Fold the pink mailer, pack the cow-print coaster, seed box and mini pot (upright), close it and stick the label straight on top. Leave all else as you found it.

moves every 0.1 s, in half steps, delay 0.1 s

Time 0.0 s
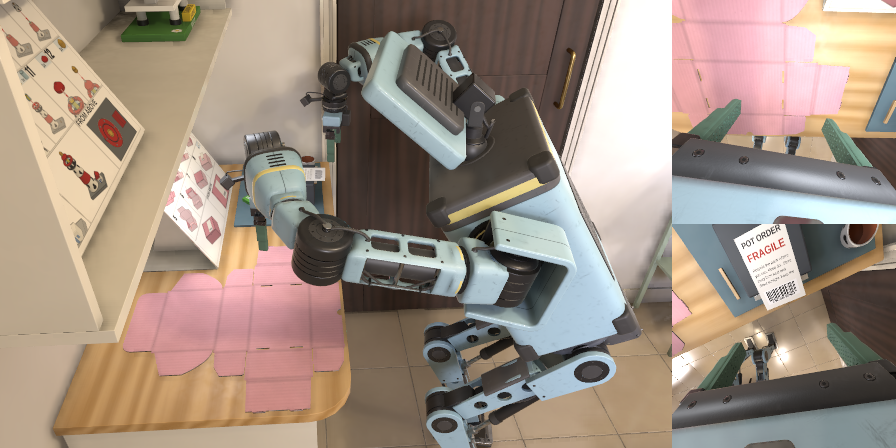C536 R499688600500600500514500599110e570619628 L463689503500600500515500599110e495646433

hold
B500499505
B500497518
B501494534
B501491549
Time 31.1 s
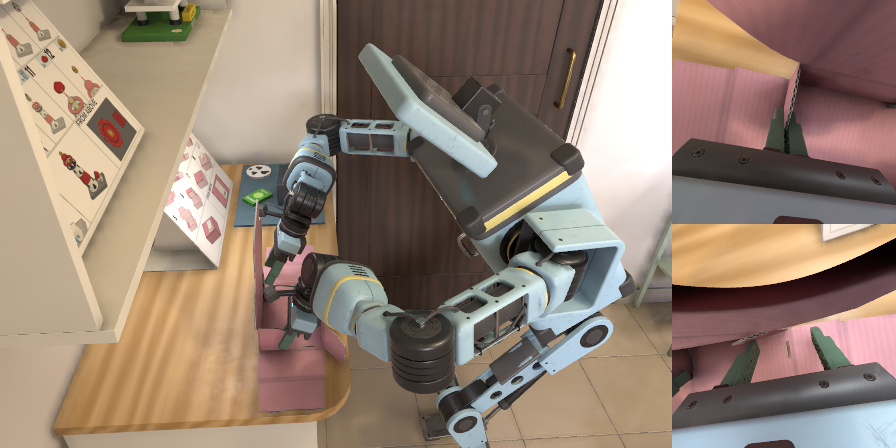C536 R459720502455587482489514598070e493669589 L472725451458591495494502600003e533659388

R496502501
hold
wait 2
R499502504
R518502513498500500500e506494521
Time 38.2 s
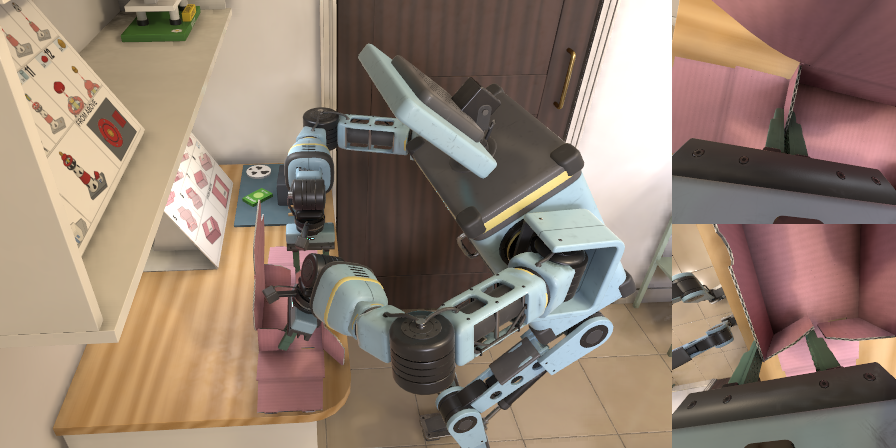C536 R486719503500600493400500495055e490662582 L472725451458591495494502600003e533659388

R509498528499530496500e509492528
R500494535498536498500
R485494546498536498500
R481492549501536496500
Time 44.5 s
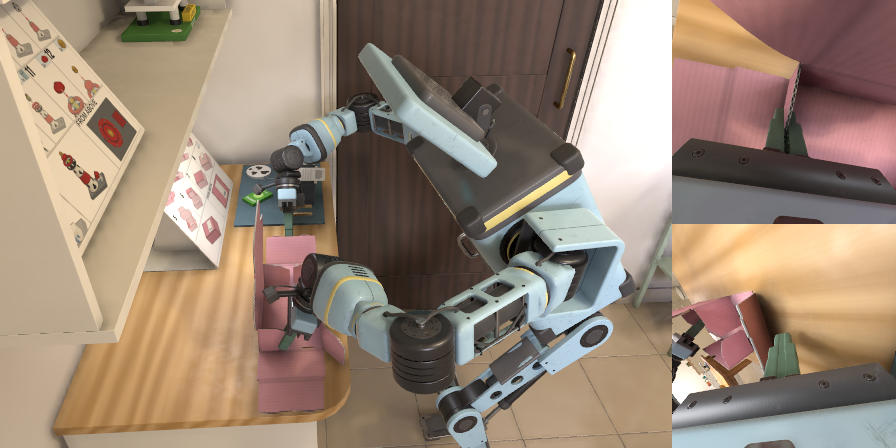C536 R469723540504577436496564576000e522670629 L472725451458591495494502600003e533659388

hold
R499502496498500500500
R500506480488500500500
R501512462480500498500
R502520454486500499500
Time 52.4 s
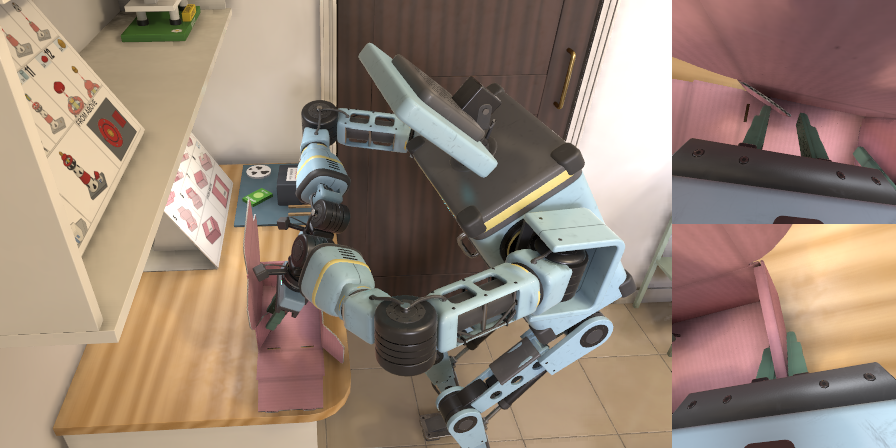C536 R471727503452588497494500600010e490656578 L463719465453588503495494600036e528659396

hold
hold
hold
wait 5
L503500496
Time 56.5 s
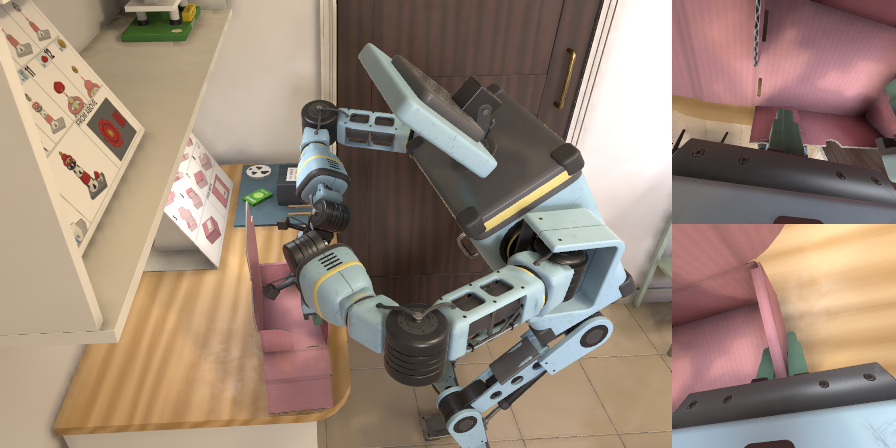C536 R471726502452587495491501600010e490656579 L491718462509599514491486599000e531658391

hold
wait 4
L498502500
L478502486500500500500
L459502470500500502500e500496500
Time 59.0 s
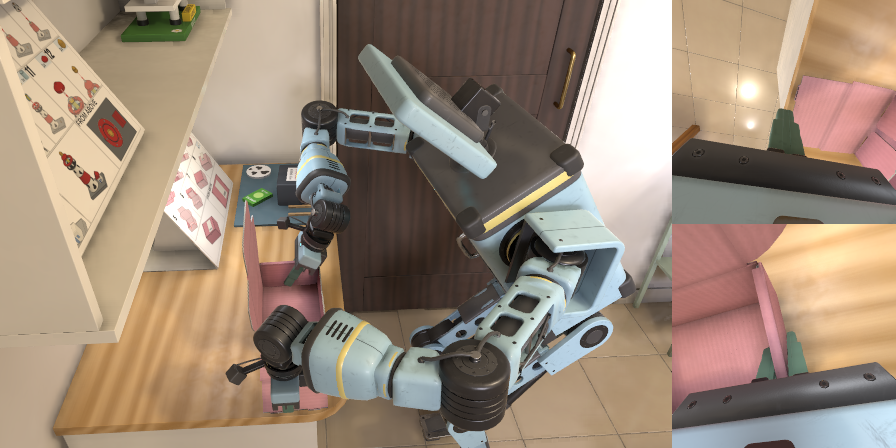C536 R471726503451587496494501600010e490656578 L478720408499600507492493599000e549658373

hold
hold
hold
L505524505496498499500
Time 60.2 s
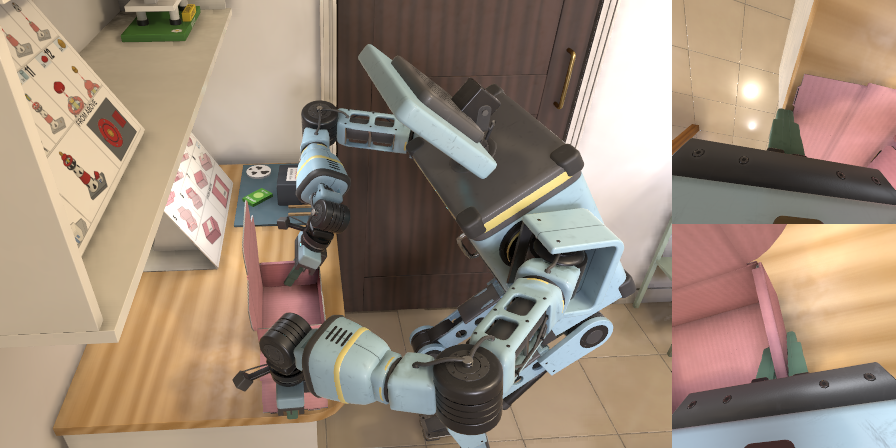C536 R471726503451587496494501600010e490656578 L480729410499600504490496599000e548662374

R496512501 L497484508510500500500
L498472512518500501500
L497464516526500503500
L497460526534500504500
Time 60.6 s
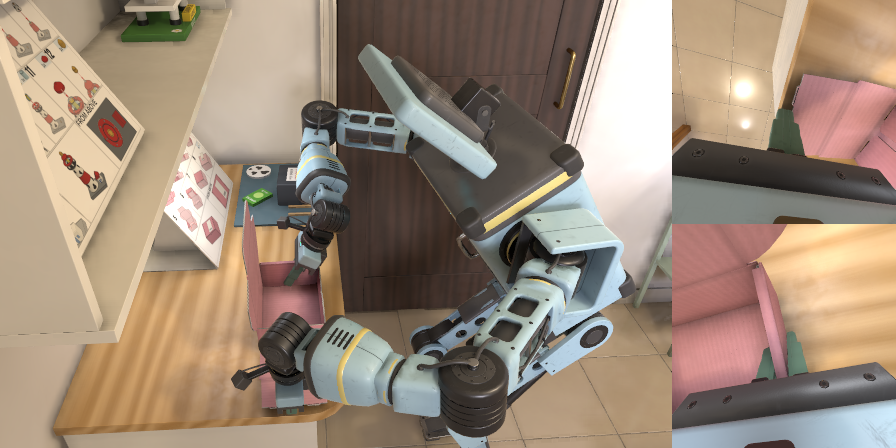C536 R471726503451587496494501600010e490656578 L480725411499599512490488599000e549661372

L496460534536500503500
L496464544538502503500
L494470554538502505500
L494482568532500504500e495510503
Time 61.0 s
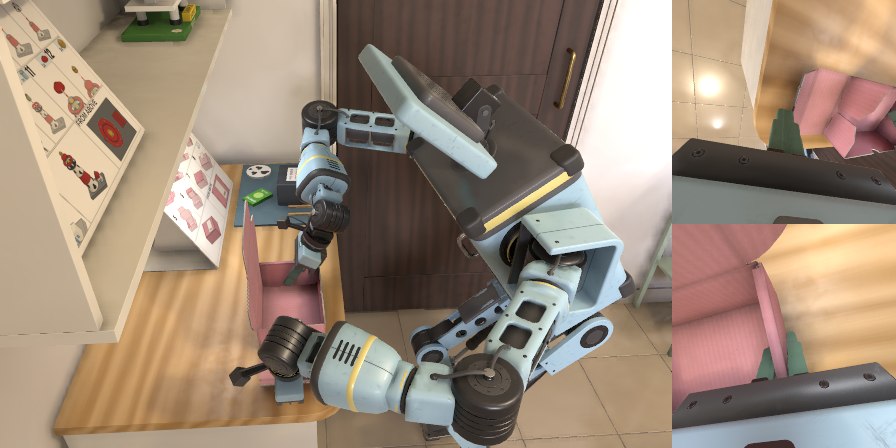C536 R471726503451587496494501600010e490656579 L479715418496593537491462592000e553662370

L492496578526500501500e484510511
L491514582516502499500
L491518572510502502500
L494512542
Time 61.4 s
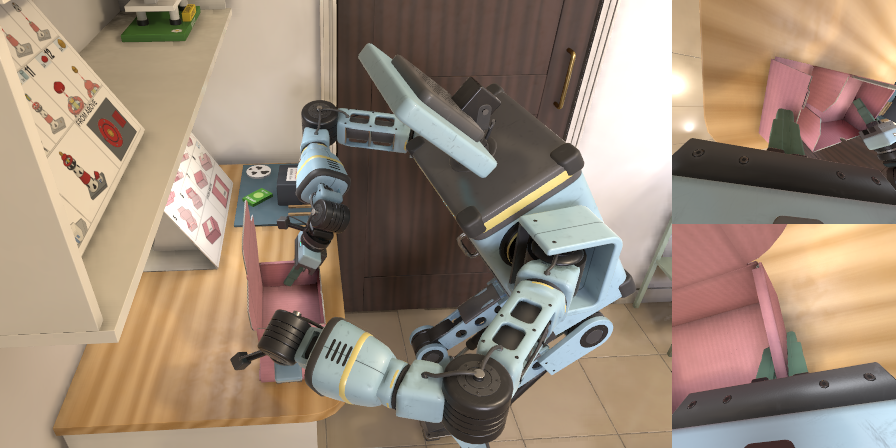C536 R471726503451587496494501600010e490656578 L477715434495585552492448585000e550665372

L499504508
L501502472506500499500
L505506442510500500500
L507514428512498502500
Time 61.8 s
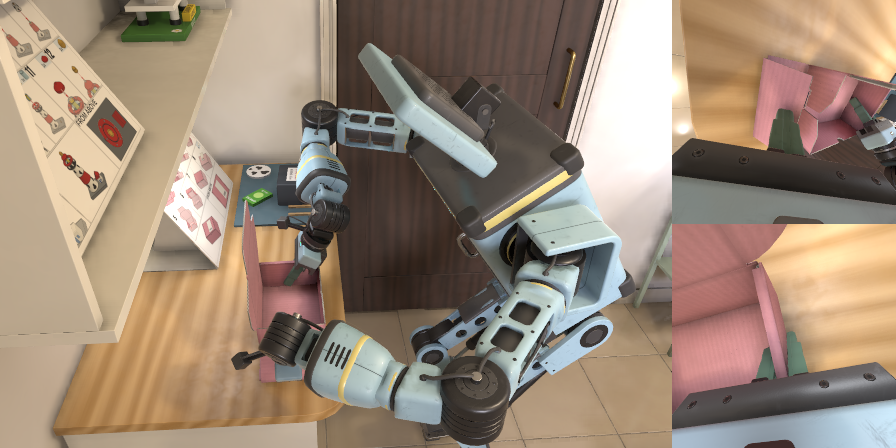C536 R471726503451587496494501600010e490656578 L477715434495584554492446584000e550667372

L507520428512500502500
L506528434512500500500e525514486
L503530442512500500500
L503522462
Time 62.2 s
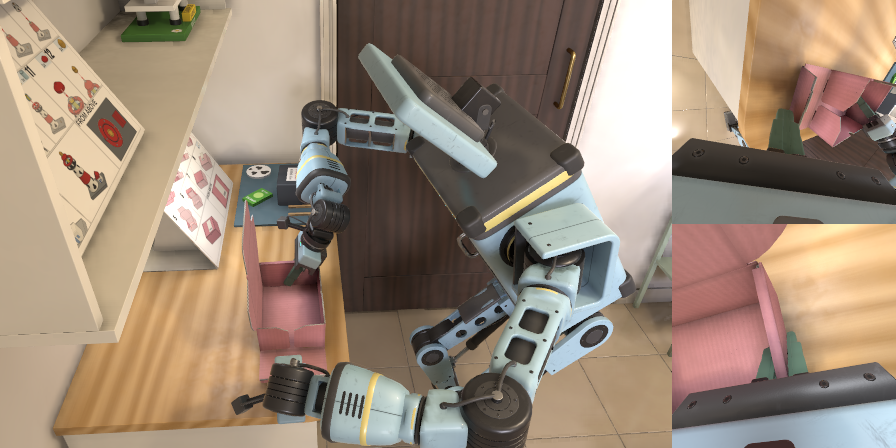C536 R471726503451587496494501600010e490656578 L479720417494578563492437577000e557670368

hold
hold
hold
L494506521508500501500
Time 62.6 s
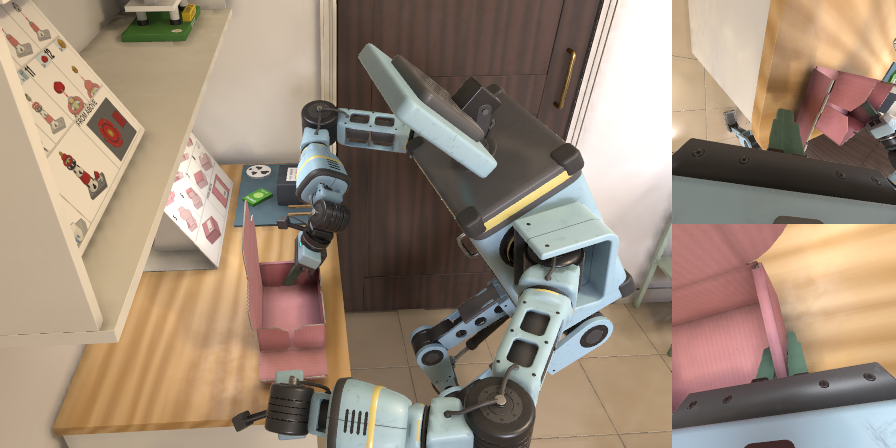C536 R471726503451587496494501600010e490656578 L480722414494577564493436576000e559672367

L490514541516500501500
L494522546512500500500
L494524542
L496514534
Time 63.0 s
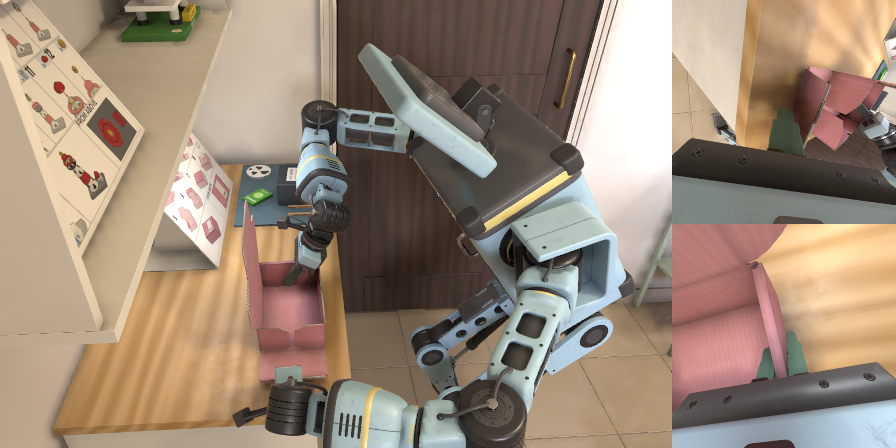C536 R471726503451587496494501600010e490656578 L478725421493571570493430571000e557675369

L496502524
L497490516502500500500
L497478514
L497466518504500501500
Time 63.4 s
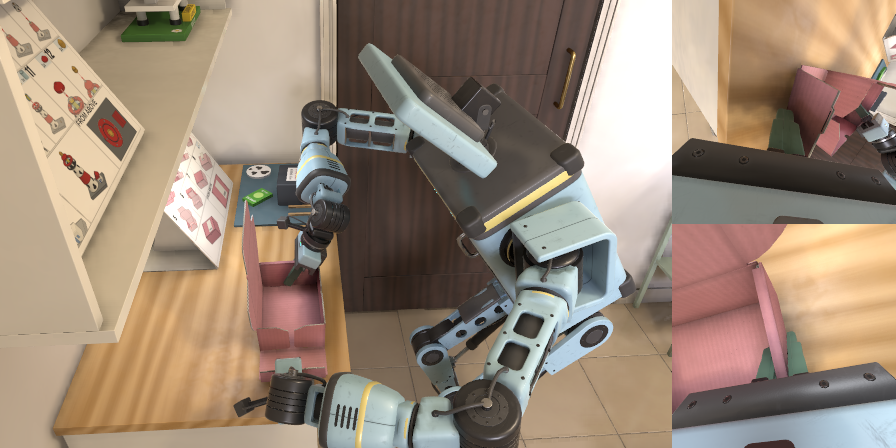C536 R471726503451587496494501600010e490656578 L478725427493571570493430571000e556676370

L496458522506500499514
L497460530508500499500e494484501
L495466540506500501534
L494474544504500501500
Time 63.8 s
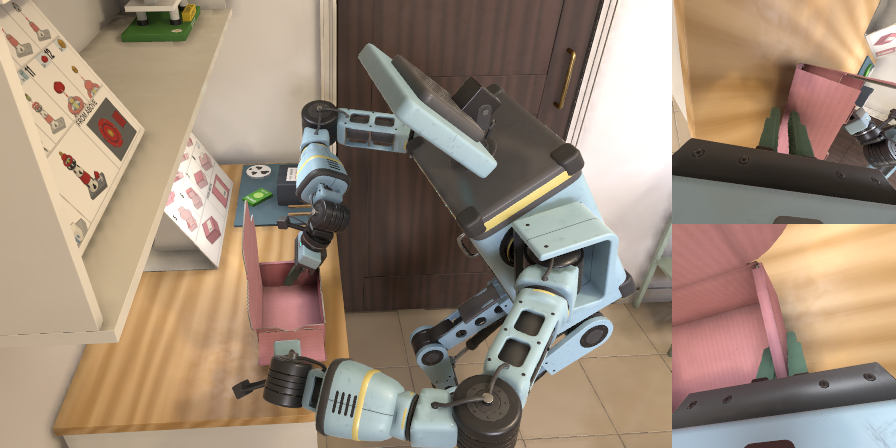C536 R471726503451587496494501600010e490656578 L477716433493568573493426567020e555673370

L494480546502500500520
L495482548500500500500
L498484546496500499503
L500484545494500499500
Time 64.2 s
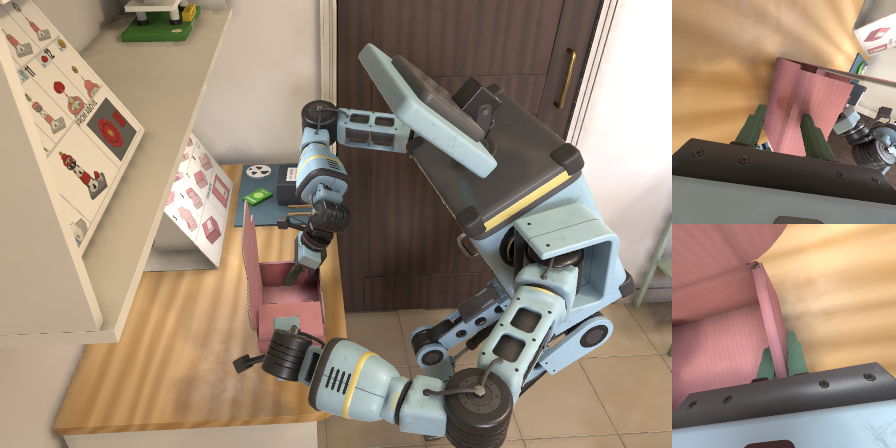C536 R471726503451587496494501600010e490656578 L477711443493567574494426567050e552672371

L503486541492500499500
L502494525
hold
hold
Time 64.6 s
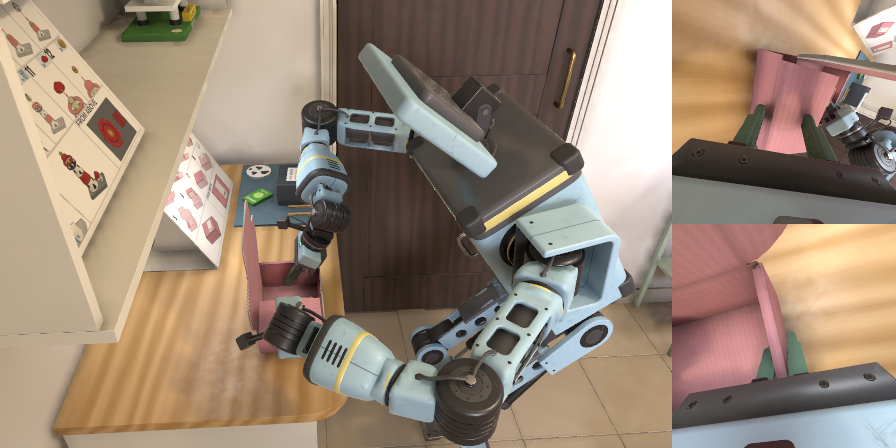C536 R471726503451587496494501600010e490656578 L477709450493571571493429570050e549669374

hold
hold
hold
L499500516488500500513
L501502531476500498500
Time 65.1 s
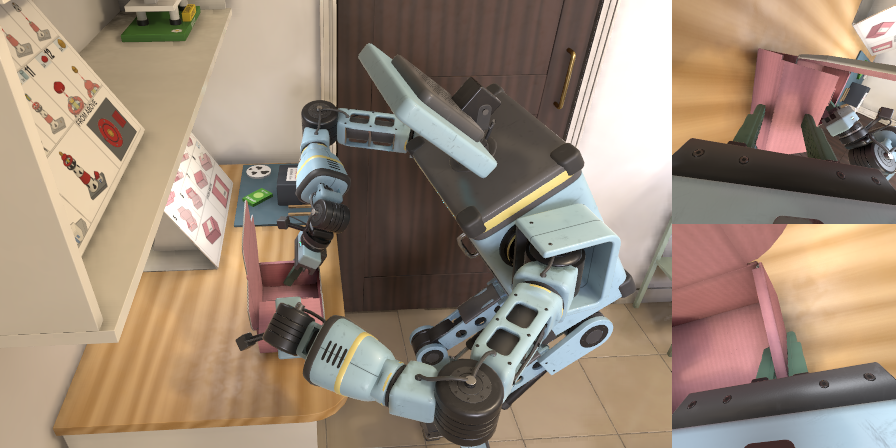C536 R471726503451587496494501600010e490656578 L477709450493571570493430571050e549670374

L500508535470500499500e467458524
L500520524467500502500
L499524516466500506500
L497526508466498508500
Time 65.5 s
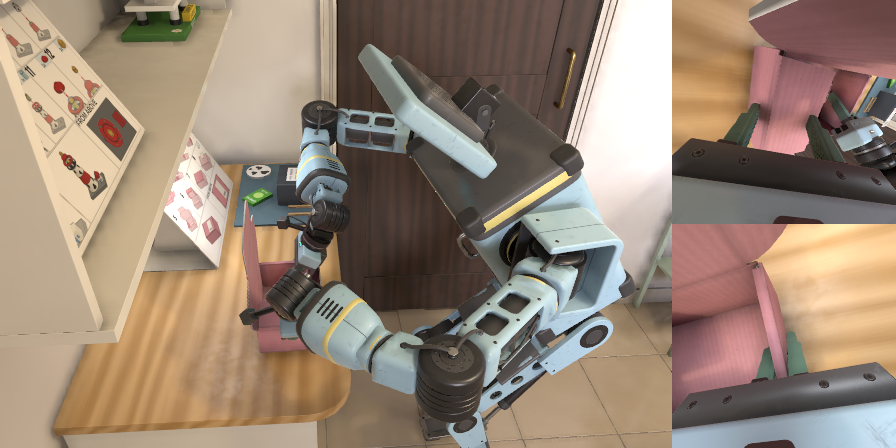C536 R471726503451587496494501600010e490656578 L478711456492585551493448585063e542662378

L495528503468498510500
L494528499469498513497
L494528497471496515500
L493526495470494517495
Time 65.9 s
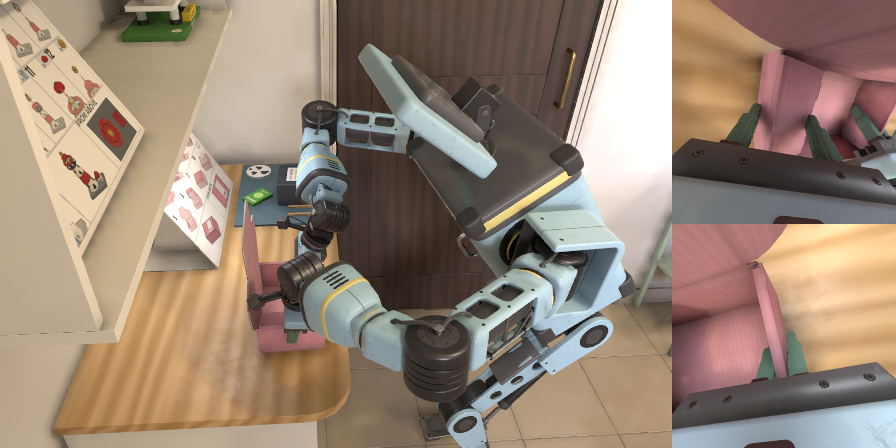C536 R471726503451587496494501600010e490656578 L477716457485594532495467594060e538657383

L493522495472494517500
L493520493474494520490
L492516488474494520493
L492514486478494522490e489486518
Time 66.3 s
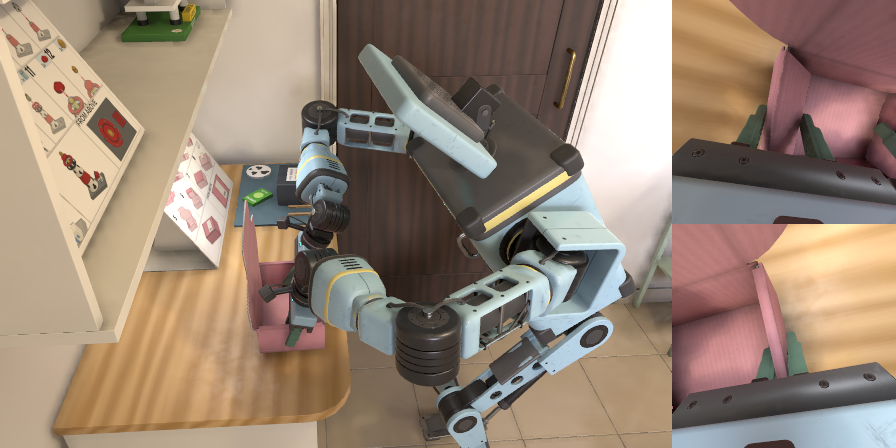C536 R471726503451587496494501600010e490656578 L476721455468594508494489599045e534653387

L494510479483494527462
L494506475487496528500
L496504479493496517500
hold
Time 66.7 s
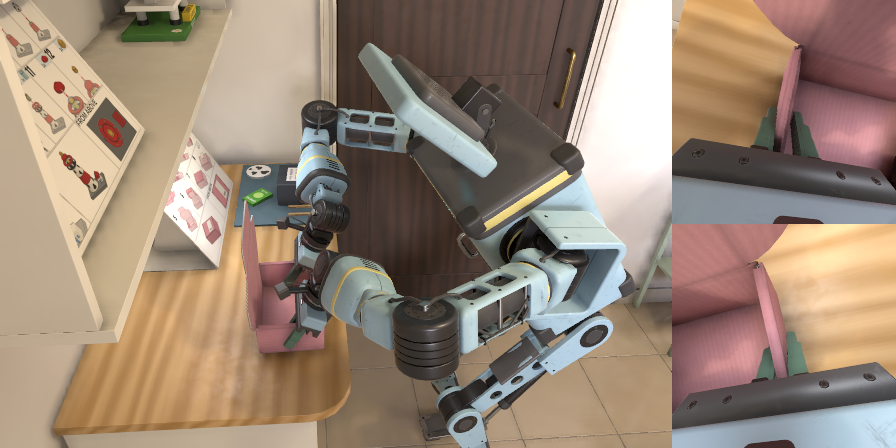C536 R471726503451587496493501600010e490656578 L475723452452588496491499600020e534652388

hold
L496502497498500500494
L498502498498500500494
L498500500500498500495
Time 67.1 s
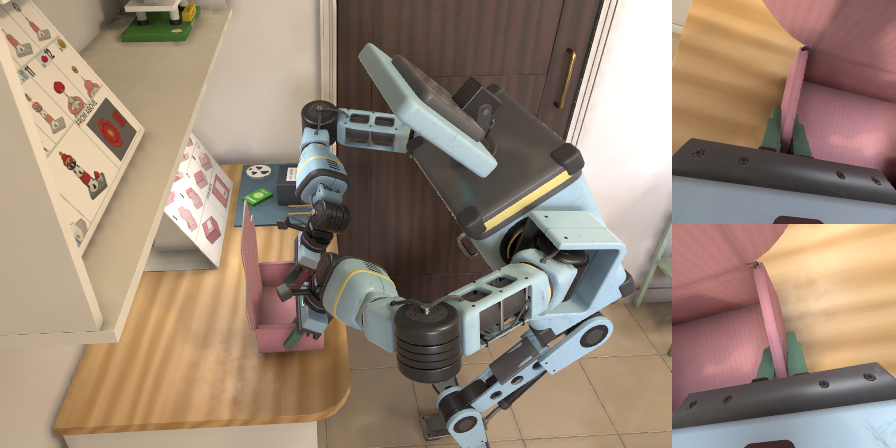C536 R471726503451587496494501600010e490656578 L475723451450586496491500600009e534652387

L498500500500498500500
hold
hold
hold
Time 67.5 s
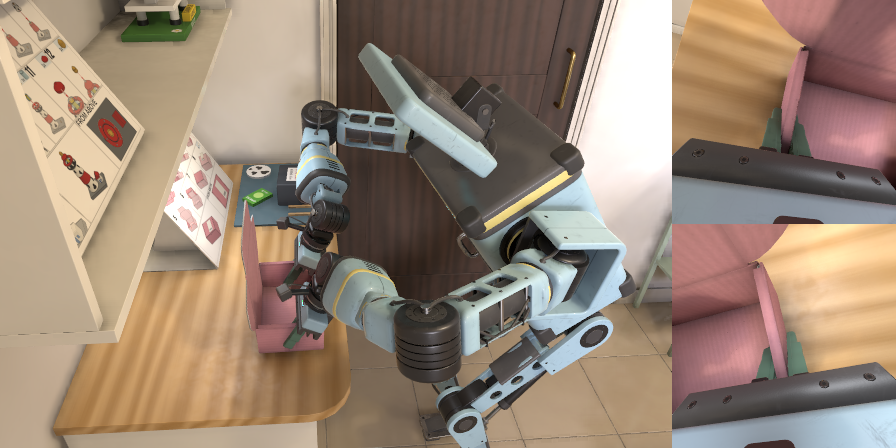C536 R471726503451587496494501600010e490656578 L475723451450586495491500600008e534652387

hold
L498510502500498500508
L498520502
L498528500
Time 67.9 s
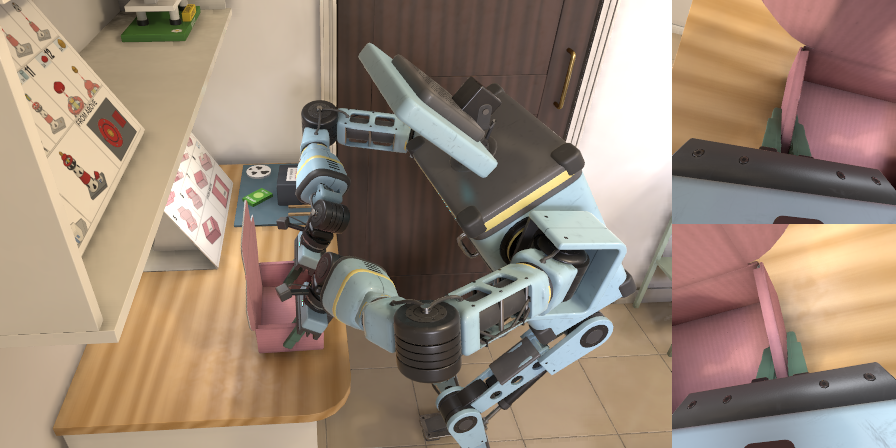C536 R470726503451587497494501600010e490656578 L474723451450586495491500600009e534652388

L500536500500498498508
L500542500
L500544500
L500542500
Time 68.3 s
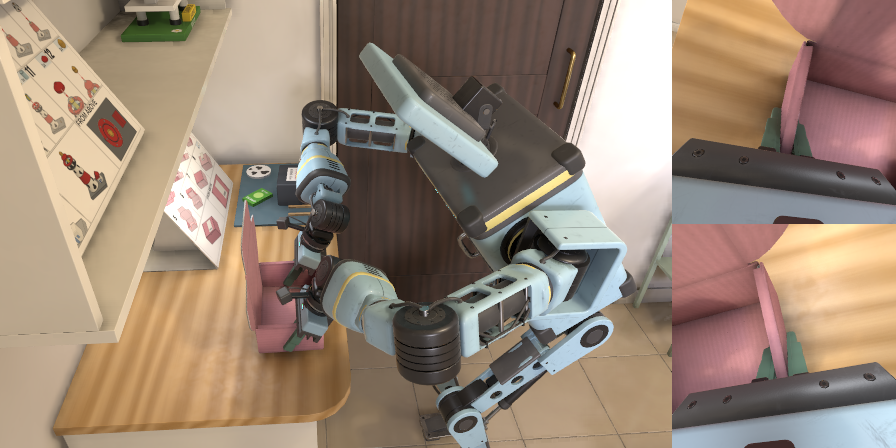C536 R470726503451587496494501600010e490656578 L475725451450587495490500599010e534654388

L498536500498500502508
L498536500
L498536500499500504500
hold
